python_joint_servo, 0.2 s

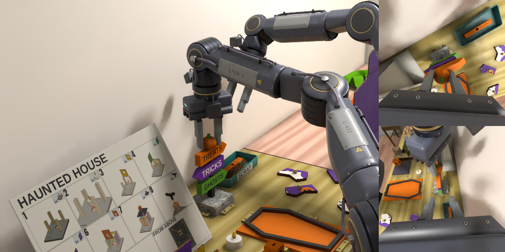R joints 7 46 1 52 21 86 81, 607 -179 227, -2 67 -74, 100 2 0, 34. L joints -49 84 -96 42 70 100 151, 593 -42 182, 0 1 -100, -53 -85 -1, 36. Torso joints 503. Base. Camera -208 1091 803, 56 -74 -38, -81 -59 -5
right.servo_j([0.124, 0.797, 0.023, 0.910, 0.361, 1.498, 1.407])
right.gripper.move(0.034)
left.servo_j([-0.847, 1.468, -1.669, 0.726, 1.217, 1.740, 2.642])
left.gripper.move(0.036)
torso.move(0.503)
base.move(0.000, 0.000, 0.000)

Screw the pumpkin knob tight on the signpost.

right.servo_j([0.124, 0.798, 0.022, 0.912, 0.361, 1.496, 1.405])
left.servo_j([-0.845, 1.465, -1.659, 0.731, 1.216, 1.734, 2.160])
left.gripper.move(0.025)
torso.move(0.505)
